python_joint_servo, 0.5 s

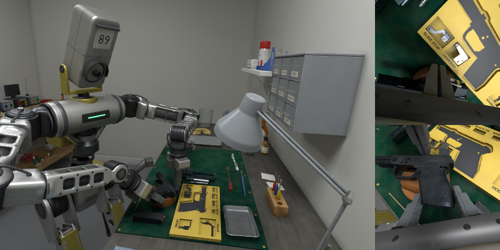R joints 79 39 -101 120 -113 34 9, 369 30 934, 14 70 -70, 98 -20 0, 57. L joints 73 44 -80 116 -102 93 132, 383 152 931, 0 0 -100, 88 -48 0, 3. Torso joints 439. Base. Camera 842 -518 1401, -51 82 -27, 84 54 4
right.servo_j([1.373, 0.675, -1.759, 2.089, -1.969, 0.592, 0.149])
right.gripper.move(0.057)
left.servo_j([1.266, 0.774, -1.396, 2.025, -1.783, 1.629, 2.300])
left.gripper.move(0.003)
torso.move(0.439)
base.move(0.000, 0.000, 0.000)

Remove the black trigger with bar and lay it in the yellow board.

right.servo_j([1.375, 0.675, -1.759, 2.089, -1.965, 0.595, 0.148])
right.gripper.move(0.047)
left.servo_j([1.267, 0.837, -1.383, 1.984, -1.773, 1.617, 2.198])
left.gripper.move(0.000)
